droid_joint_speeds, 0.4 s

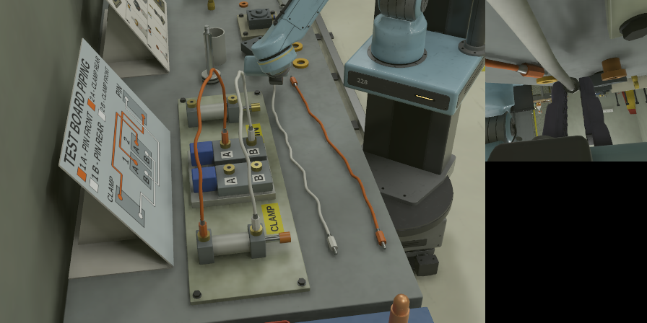R joints -3 41 -22 101 -40 87 -60, 451 -165 41, -62 -30 -72, 43 -90 1, 13. Torso joints 456. Base. Camera 1678 540 909, -64 -44 -63, -53 85 -5

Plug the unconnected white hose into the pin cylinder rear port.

[0.24, -0.14, 0.02, -0.47, 0.46, 0.22, 0.09, 1.00, 0.000, 0.000, 0.000, 0.000]
